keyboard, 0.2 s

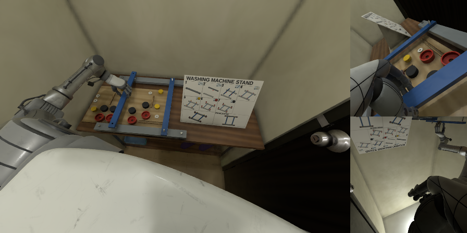R 282 526 -152, 49 -82 28, -60 -9 80, 104, tips 9 -10 133, 25 112 135, 7 113 135, -11 113 131. L -340 627 553, -1 100 2, -100 -1 9, 30, tips 15 -28 134, 25 -73 135, 7 -74 136, -12 -74 132. Base. Camera 718, 0 85 53, 100 0 0

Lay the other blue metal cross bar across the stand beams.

L> f6 x15 ring 1 -1 0
